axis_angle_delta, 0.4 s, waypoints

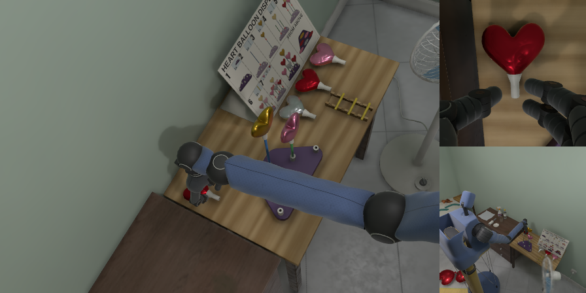R 958 -83 76, -1 0 -100, -2 -100 0, 27, tips 0 -26 176, 15 24 178, -15 24 178. Base. Camera 434 237 1526, 35 -29 -89, -83 -54 -16

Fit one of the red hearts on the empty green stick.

position: 0.2 -0.5 -4.8; rotation: -0.05 -0.38 -0.92 0.5; gripper: 2.8; thumb: 0.0 0.0 0.0; index: 0.0 0.0 0.0; middle: 0.0 0.0 -0.1
base: 0.0 0.0 0.0
